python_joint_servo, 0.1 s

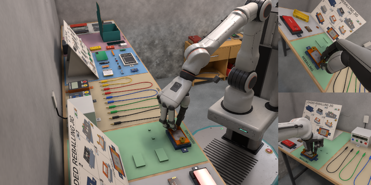R joints 7 -8 120 -8 36 -11, 580 -38 49, 1 1 -100, 99 -11 1, 13, tips 22 51 176, 34 83 178, 9 87 178, -14 58 83, -30 58 75. Torso joints 278. Base. Camera 1254 452 721, -59 -61 -53, -70 71 -4
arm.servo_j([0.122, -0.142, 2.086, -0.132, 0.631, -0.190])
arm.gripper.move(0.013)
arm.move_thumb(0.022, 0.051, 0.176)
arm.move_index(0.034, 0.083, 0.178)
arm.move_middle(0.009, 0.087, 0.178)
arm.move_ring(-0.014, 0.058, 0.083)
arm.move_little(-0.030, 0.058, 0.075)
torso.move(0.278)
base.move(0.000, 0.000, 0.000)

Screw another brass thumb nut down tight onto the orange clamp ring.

arm.servo_j([0.101, -0.146, 2.091, -0.224, 0.630, -0.050])
arm.gripper.move(0.000)
arm.move_thumb(0.023, 0.072, 0.168)
arm.move_index(0.031, 0.073, 0.174)
arm.move_middle(0.008, 0.075, 0.173)
arm.move_ring(-0.014, 0.059, 0.081)
arm.move_little(-0.030, 0.059, 0.073)
